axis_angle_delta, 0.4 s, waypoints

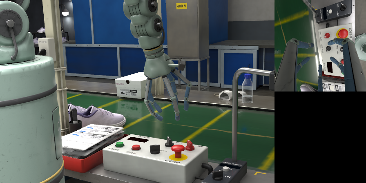R 497 230 978, 28 14 -95, -92 32 -23, 79, tips 0 -46 191, 51 -16 191, 26 36 191, -28 38 191, -45 -15 191. Camera 156 -912 1300, 19 96 -21, 98 -21 -5

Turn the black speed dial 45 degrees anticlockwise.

position: 1.9 0.9 4.6; rotation: 0.47 -0.88 -0.01 15.6; gripper: 11.4; thumb: 0.0 -1.7 0.0; index: 1.4 -0.5 0.0; middle: 1.0 1.4 0.0; ring: -0.9 1.3 0.0; little: -1.4 -0.5 0.0
